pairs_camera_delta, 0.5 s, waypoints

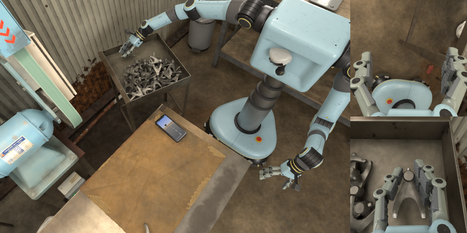R -331 -398 1469, -71 67 23, -56 -73 40, 20. L 452 306 1081, -41 62 67, -88 -47 -11, 104. Camera 1067, 4 -51 -86

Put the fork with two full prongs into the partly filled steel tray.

R: position x=+0 y=+6 z=+12 rotation rx=+0.1 ry=+0.0 rz=-0.5 grip=-20 | L: position x=+0 y=+0 z=+1
